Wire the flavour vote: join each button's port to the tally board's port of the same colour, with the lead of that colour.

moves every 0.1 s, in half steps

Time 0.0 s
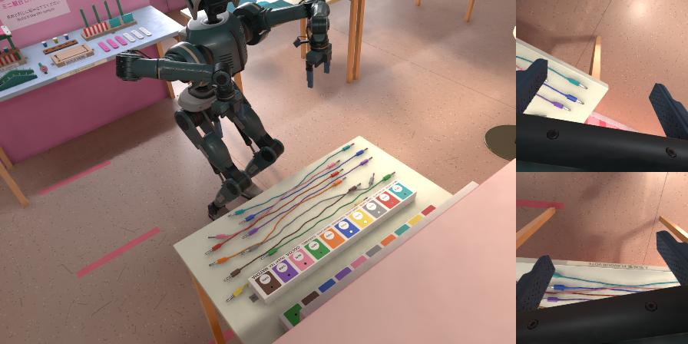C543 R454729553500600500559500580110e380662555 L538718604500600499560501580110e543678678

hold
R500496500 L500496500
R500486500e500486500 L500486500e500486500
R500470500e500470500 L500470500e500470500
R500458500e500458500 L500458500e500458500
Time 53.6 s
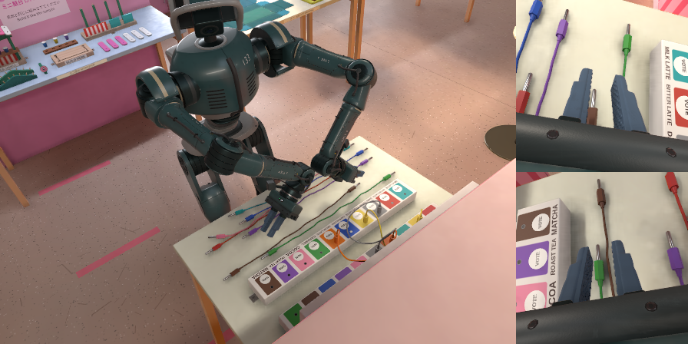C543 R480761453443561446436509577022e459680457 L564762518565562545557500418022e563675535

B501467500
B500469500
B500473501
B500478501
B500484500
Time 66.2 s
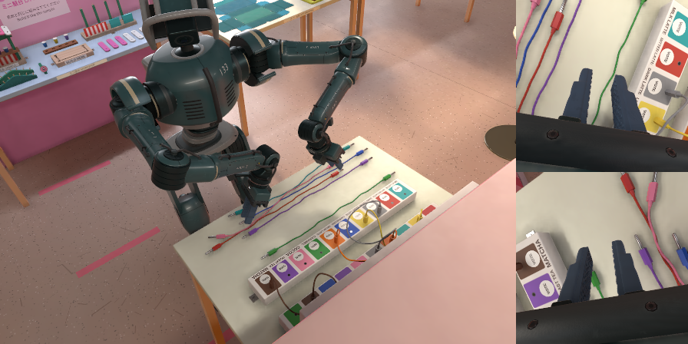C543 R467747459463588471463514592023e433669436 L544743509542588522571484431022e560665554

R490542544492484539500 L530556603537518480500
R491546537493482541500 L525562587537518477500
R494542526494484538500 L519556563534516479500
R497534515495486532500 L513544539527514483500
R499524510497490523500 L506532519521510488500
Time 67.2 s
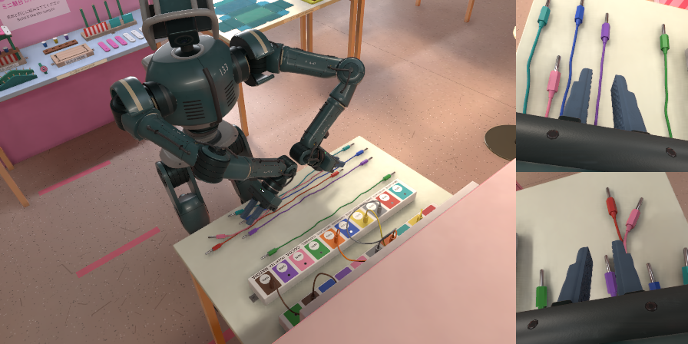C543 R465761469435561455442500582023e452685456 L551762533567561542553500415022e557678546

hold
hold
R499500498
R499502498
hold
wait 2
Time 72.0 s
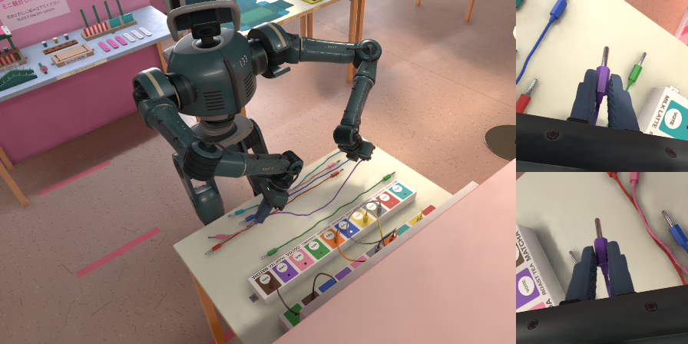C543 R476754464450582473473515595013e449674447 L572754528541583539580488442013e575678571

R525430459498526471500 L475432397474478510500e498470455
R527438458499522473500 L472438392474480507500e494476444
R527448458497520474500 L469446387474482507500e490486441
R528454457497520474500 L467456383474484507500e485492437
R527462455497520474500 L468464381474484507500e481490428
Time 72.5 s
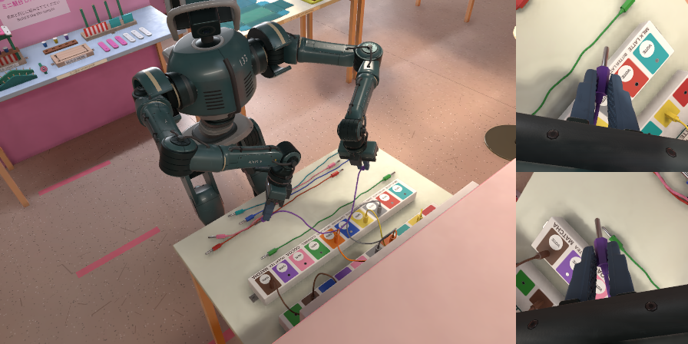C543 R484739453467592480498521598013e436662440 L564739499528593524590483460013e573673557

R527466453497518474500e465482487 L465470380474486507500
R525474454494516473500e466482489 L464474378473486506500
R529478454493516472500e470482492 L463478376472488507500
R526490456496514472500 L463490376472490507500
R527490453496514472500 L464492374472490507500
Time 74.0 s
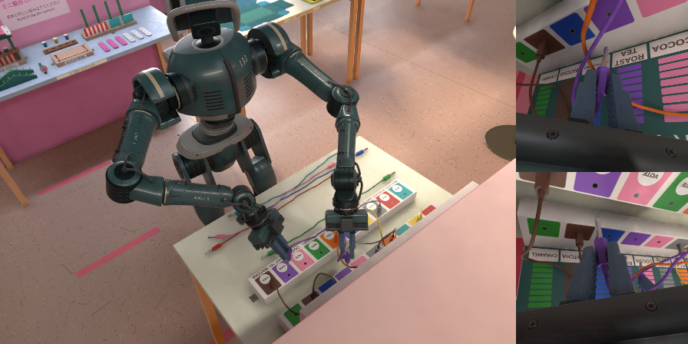C543 R498748423551582474541503591013e400675434 L539748418498582443599496490013e548689522

R494566501502498483500e481540506 L505566509482502508500
R497544502501500493500 L503546505
R500522500 L501524502
hold
L503500501
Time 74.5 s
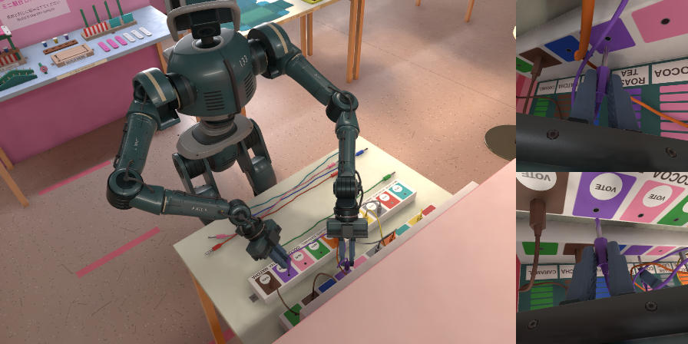C543 R497756423556579474541500591013e398682435 L539756419495579439599498490013e549697526

hold
R500500500
L500500500
R498504501 L500506500
R498508501 L500510500
R498512501 L498514501
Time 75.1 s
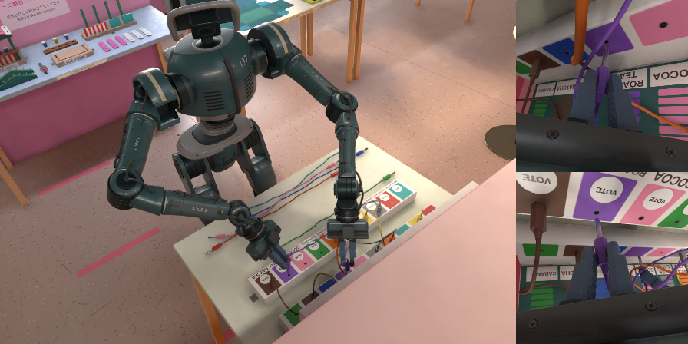C543 R497758423556579474541500591013e398682435 L540758419496579439599498490013e548697526

R500514500 L498514501
R500516500 L500516500
R500514500 L500516500
R500510500
hold
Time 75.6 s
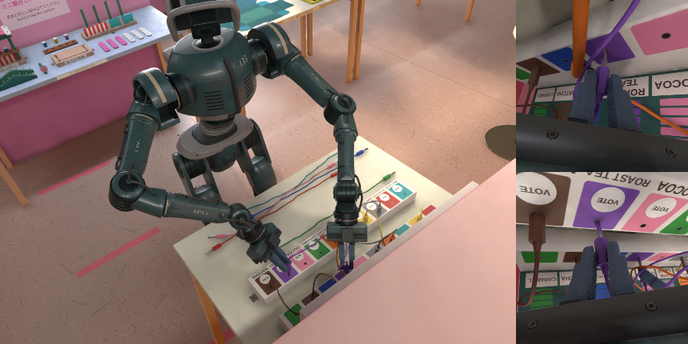C543 R497761424556579474541500591013e399685435 L539761419495579438599498489013e547699526

hold
L501502502
hold
hold
R498512501501500502500 L501512502
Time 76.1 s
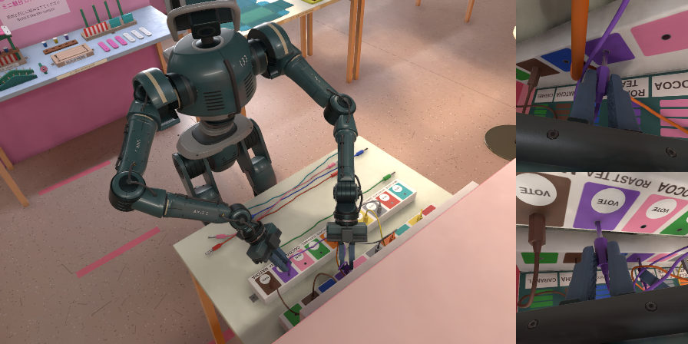C543 R497761424556579474541500591013e399685435 L539761419495579438599498489013e547699526

R497524499 L501522502
R496532500502500503500 L502532503503500498500
R494536501 L502540508506500499500
R489540501501502506500 L503544510
R488544502505502509500 L505554513511498499500
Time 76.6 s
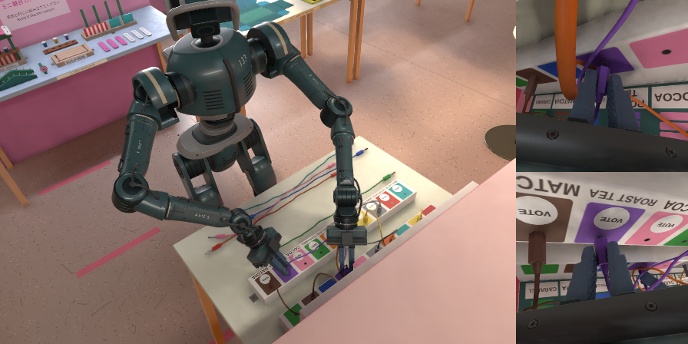C543 R497766424556578474542500591013e400688436 L539766419495578437599498490013e544701525

R486546503 L504556516
R486544503503502510500 L504550516512498498500
R485544502504502511500 L504550516
hold
hold
R492522502504500507500 L502524508508502498500e502496499
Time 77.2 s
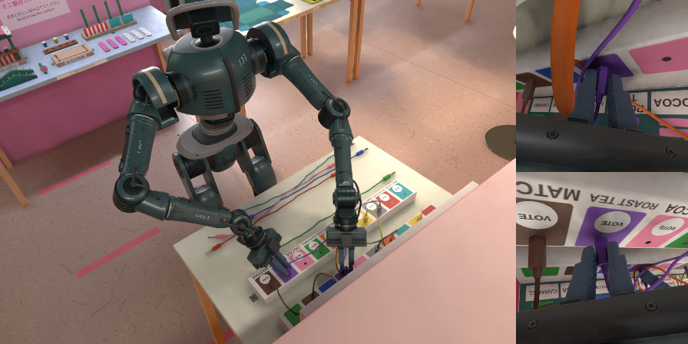C543 R497767424557578474542500591013e400689436 L539767419496578437600498490013e543702524

R500502500502498503500 L498502501504502500500
R502498499499498503500 L498496501502502499500
hold
hold
hold
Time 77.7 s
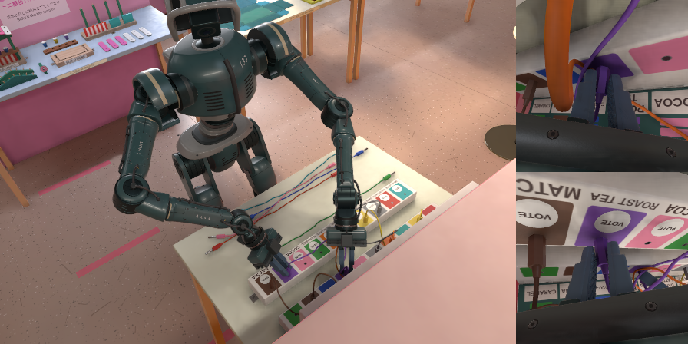C543 R497767424556579475541500591013e400689436 L539767419495578438599498489013e545701525

hold
R500496500
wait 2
R500496500499500498510 L498496501500500500510
R500496500499500498509 L498496501500500500509
hold
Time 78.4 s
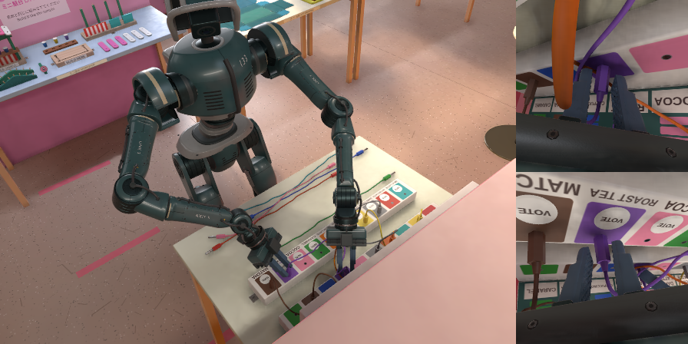C543 R497766423556579474541500591022e400688436 L539766419495578438599498489022e545701525

R500502500
R494492501501500502500 L500490504502500499500
R482476508e484476495 L501474518
R469456515498496508500 L505452534507504496500
R465438520497490520500 L506432547517508490500
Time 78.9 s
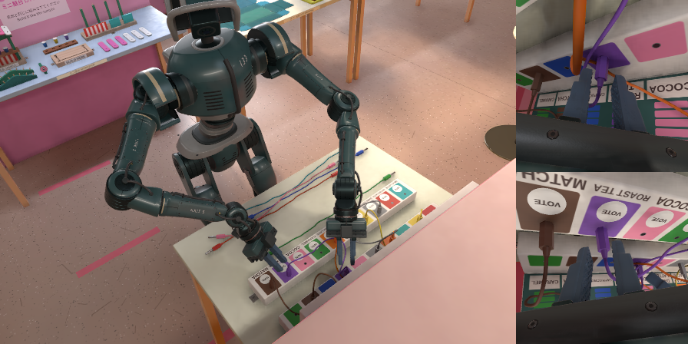C543 R493759426553581475539503592022e397684435 L540759424496581441599496487022e550698528

R471434521496486530500 L512424555526510485500
R482444521495482540500 L520430560534514479500
R491458525494478547500 L530440570539516476500e526432501
R499464528492476548500 L537448582542516477500
R502472533492478548500 L548458602542516477500
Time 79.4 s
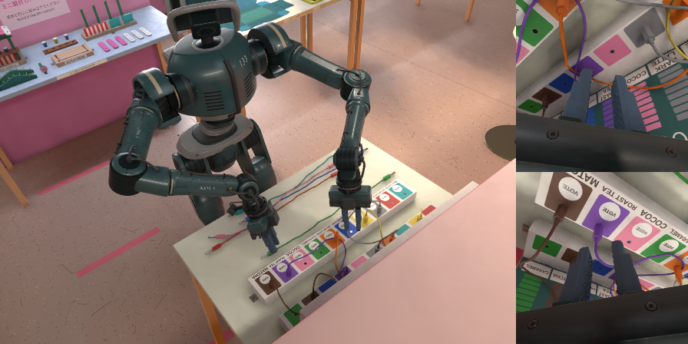C543 R489746432524594477517520597022e405668433 L547742443508595470594483471022e559682532

R504480539493478545500 L555470616540516478500
R505488541493478545500 L560482624538516479500
R505494541494480542500e588478517 L561492629538516479500e536468556
R503500542494482542500e589482524 L561500631537514477500e531470556
R503502542493480541500 L561502631537514477500
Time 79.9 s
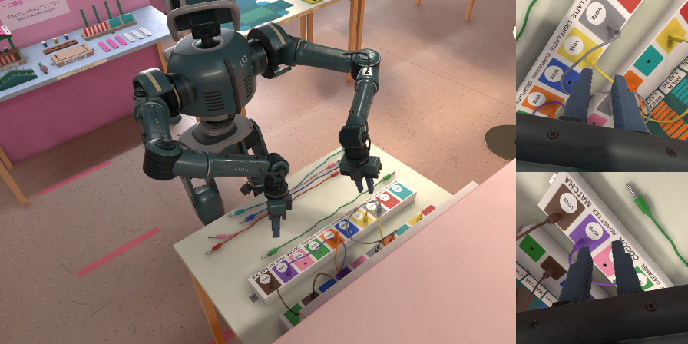C543 R490744443490595472488527596022e428661437 L563739477527596500584476452022e569673546

R503508542493480541500 L563510630538514479500
R502518540493482541500 L562520628537514480500
R504528539494480542500 L559536623538516479500
R503540537494480542500 L554552617539516476500e509508536
R502554533493478545500 L548566602539516476500e504514519
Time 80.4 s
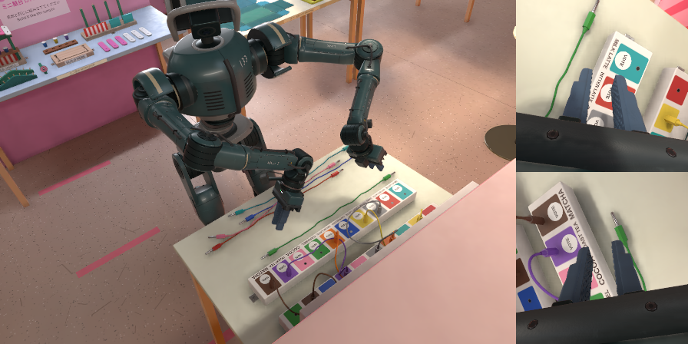C543 R490750452463585463464524590022e450667448 L577746506545586524573479435022e574673560

R500562525493478545500 L541576585539516476500
R500560521494480542500 L532578565538514479500
R501552513494482538500 L520566544532512480500
R502540508493484529500 L511548524525510484500
R500530504495488519500e515548535 L504536511519508489500
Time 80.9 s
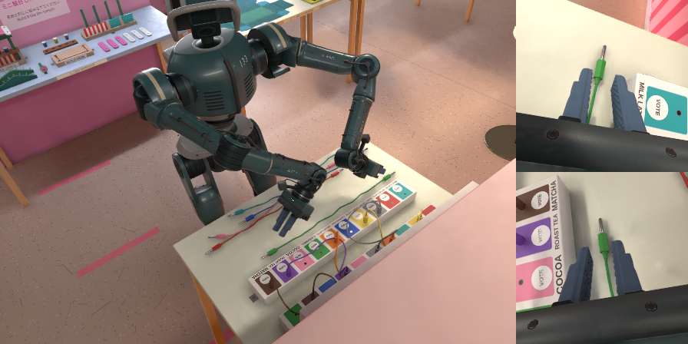C543 R491764457442563449441510580022e465683465 L585764522565564541560490421022e571682555

R498518501499494510500e502534515 L502524503510504494500
R499508498500498504500
hold
hold
L500500500500500500500
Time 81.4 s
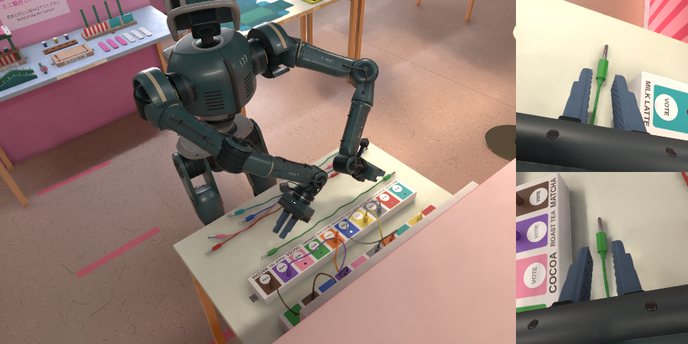C543 R491766457441561447439508579022e466688467 L585767522566561542559491420022e569685552

R494504494500502500500 L506504503
R487510484500504500500 L517510509500502500500
R479524475500506500500 L529522516
R474538469500506500500e479530487 L538536518500502500500
R475544472500506500500e477538492 L534542515500504500500
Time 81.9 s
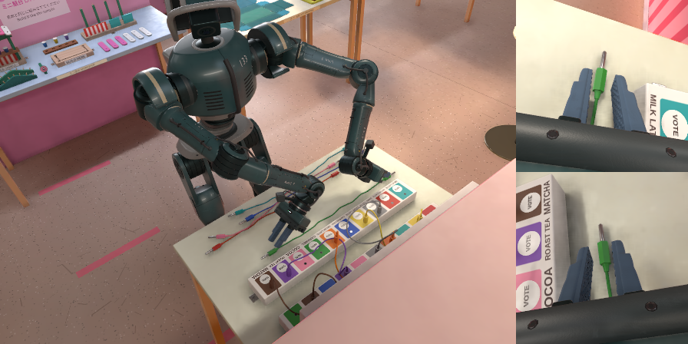C543 R486772451439561450442508581022e463692465 L591773525567561542558491419022e570686555

R489540484 L520538507
R497528495 L507528501
R502516499 L499518498
R500508500 L499508498
hold
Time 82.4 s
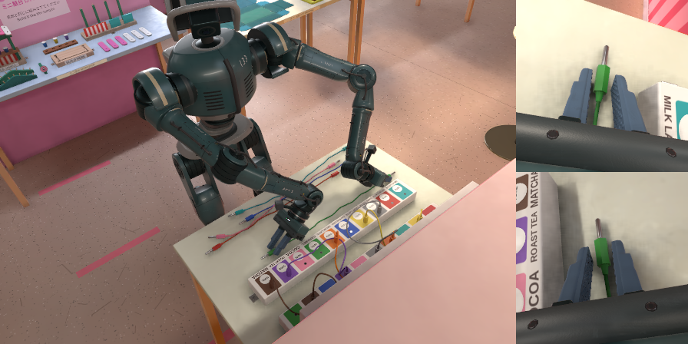C543 R485778450438561451443508582022e461697466 L593778526568561541557491418022e569690554

R500500500
R502500499500500500478 L500500500500500500478
hold
R500500500
hold
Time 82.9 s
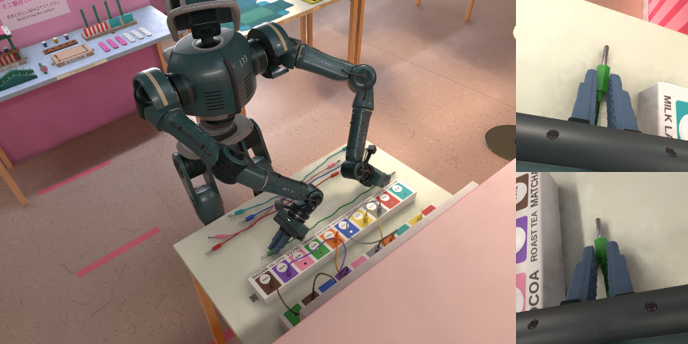C543 R485778450438561451443508582012e461697466 L593778526568561541557491418012e569690554

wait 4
R498500501
hold
hold
hold
R507484501502504495500 L497484495495494503500
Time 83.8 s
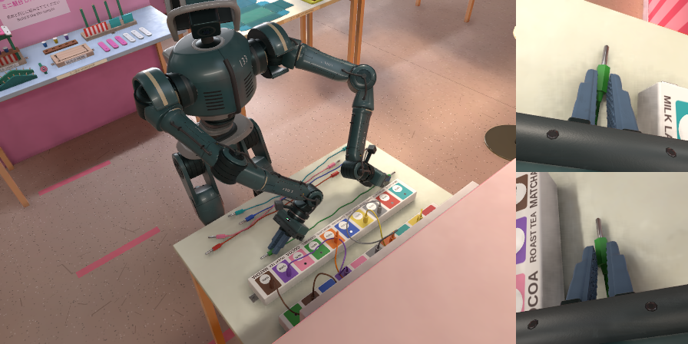C543 R485778450438562451443508582012e461697466 L593778526567562541557491419012e569690554

R512464500504510486500 L490464487488488507500
R514446492506518478500 L486446476481482511500
R513434482506522474500 L481434467476476514500e515456515
R514418467508526468500 L473420451470470517500
R515408457508528466500 L461410439468468516500
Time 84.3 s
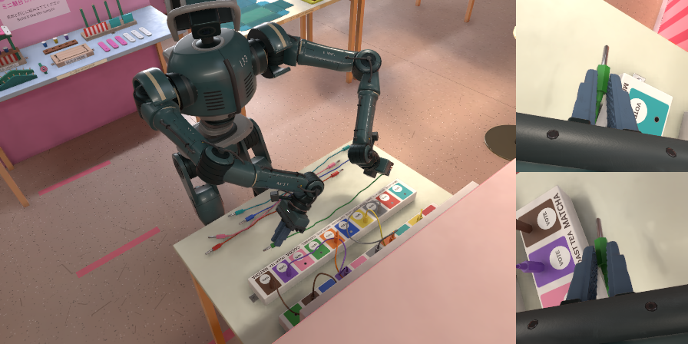C543 R489760445447578465462515591012e454684453 L588760516551577538575483436012e572680558

R517408449507526464500e444426444 L451410429468470516500
R519416444506524465500 L441416419468474513500
R519426439505520468500 L432428412468478513500
R519436436503518469500 L428438408470480512500
R518448435501516469500 L423448403469480510500e484486451
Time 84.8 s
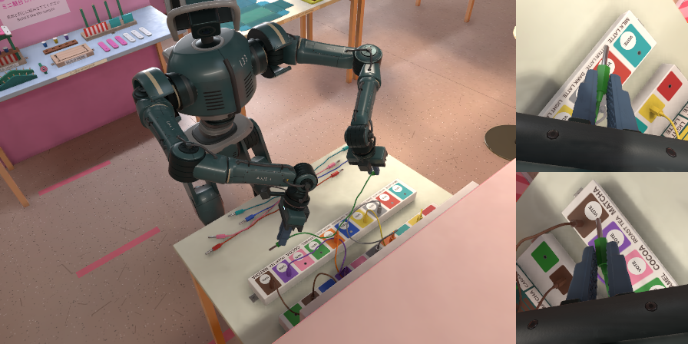C543 R494739430469592478487519597012e440669442 L570740494533591523589478460012e572673553

R519456432502516467500 L419456401469480510500e479484443
R518468430502514467500 L416468398467484511500
R518478430501512465500 L413478397467486511500
R520486429501510465500e461496487 L412486396465488511500
R517490428501508465500 L410492397465490511500
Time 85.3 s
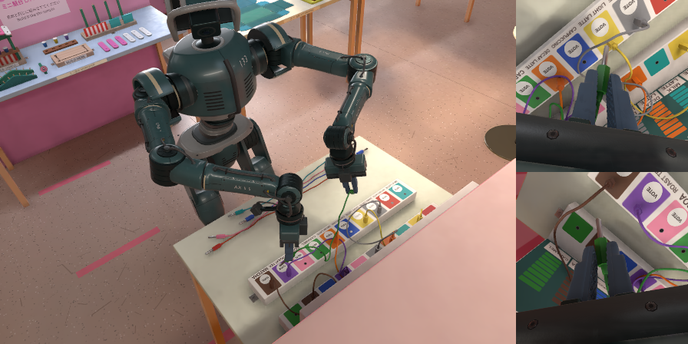C543 R499733411497598482504518598012e430667437 L547733466523597498595477480012e565672538

R517492428502504462500 L408494398463492512500
R517496431503502460500 L409496399459494513500e467518457
R512508436502500455500 L415506410456496515500e476524474
R508524445505498451500 L428520424453500519500e489536492
R500548459508494449500 L451546449453504522500
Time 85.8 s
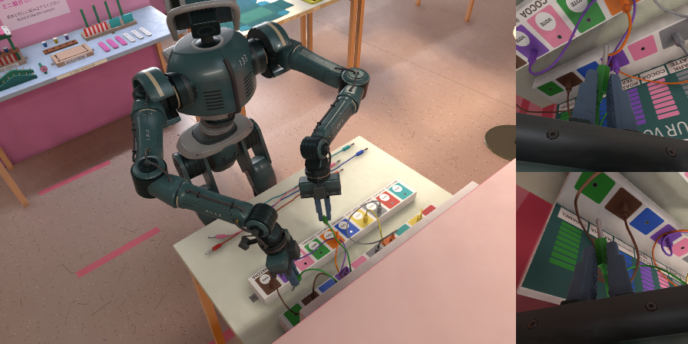C543 R503735395536592487510510599012e418673434 L525735443509592461599487491012e557679529

R493568472509492451500 L474566473454504521500
R489582484507492459500 L492580498461506520500
R487584493506494469500 L502582508469506515500
R492568498504496482500 L506568510483504510500
R495546498 L503548505
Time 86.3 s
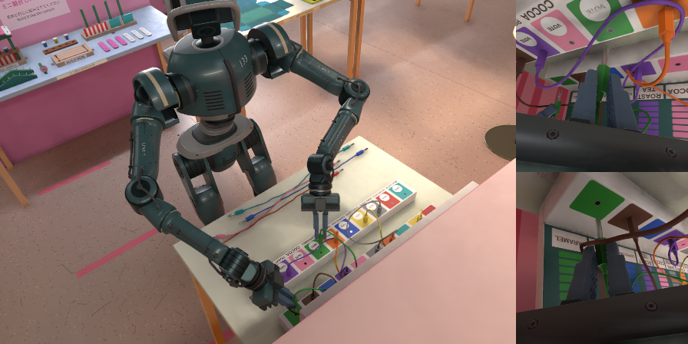C543 R500754391561579495506501600012e408692437 L523754442495578438599498490012e560696541

R500522500 L501524502
hold
hold
R501500502
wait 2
R502504503 L502504499
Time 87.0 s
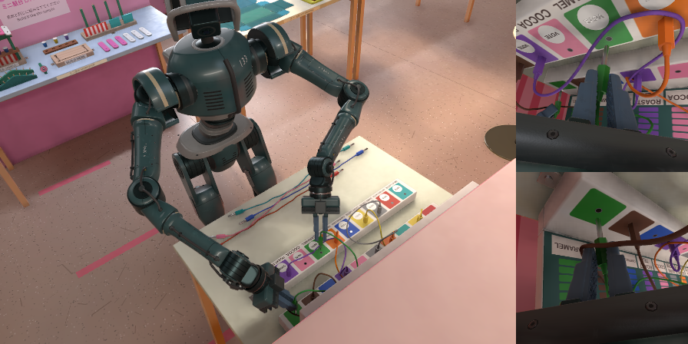C543 R500756391561579495506501600012e409693437 L523756442495579438599498490012e560697541

R503508505 L503510496
R500514504 L501514497e497500495
R498514501 L499514498
R500516500 L499514498
R502514499 L500516500
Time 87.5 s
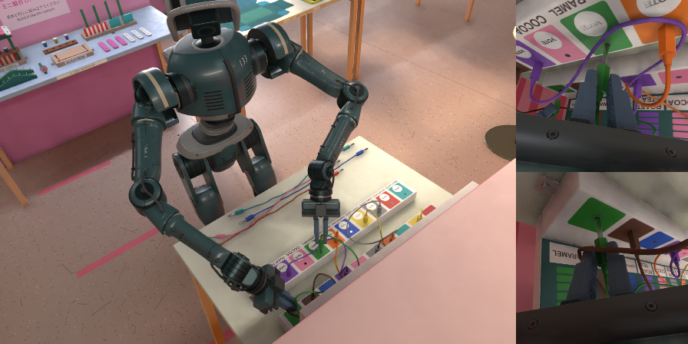C543 R501760392561579495506501600012e410695438 L523759441495579438599498490012e559698540

R500510500 L501512502
hold
hold
hold
R498512501 L501510502
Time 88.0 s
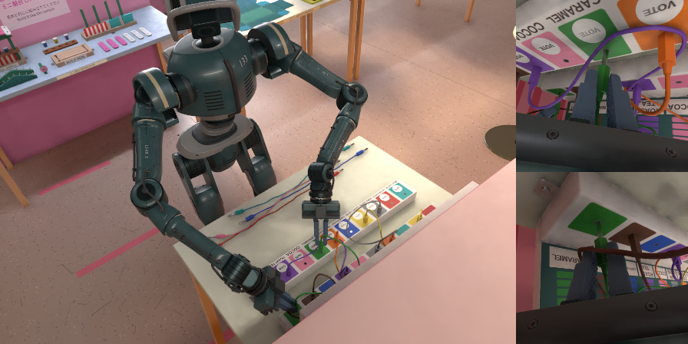C543 R501761392561579495506502600012e410696438 L524761441495579438599498490012e559699540

R498524501 L501524502
R497534504502500503500e514508504 L502532503503498498500
R496540505 L503538505506498499500
R492542507502498508500 L505542509
R489552509503498510500 L506552510509498500500
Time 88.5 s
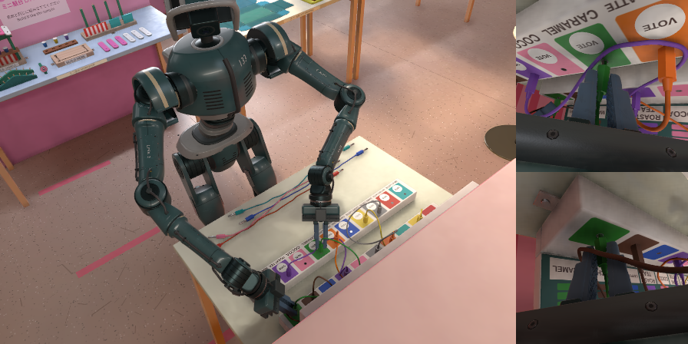C543 R501765392562578494507502600012e412698440 L524765441495578437600498490012e557702541

R487554510504498511500 L507552512512498498500
R487550510 L508548514
R487552510
L508548514514498497500
hold
hold
